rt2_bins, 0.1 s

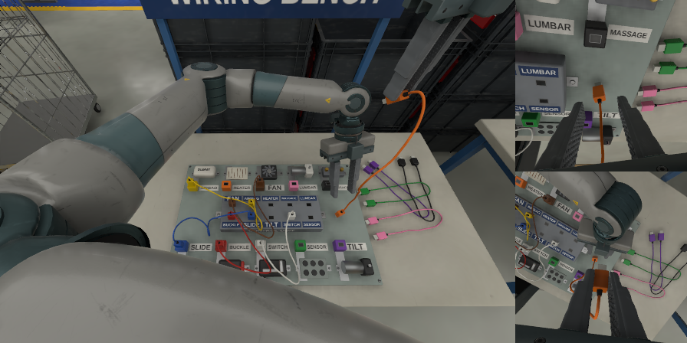R 494 -110 420, 0 0 -100, 65 -76 0, 19. L 469 -125 98, -40 -27 -88, 56 -83 -1, 45. Base. Head 19 57. Camera 123 21 644, 51 17 -84, 32 -95 0

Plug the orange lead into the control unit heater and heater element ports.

0 128 128 128 128 128 128 255 123 125 119 128 128 128 166 128 128 128 128 128
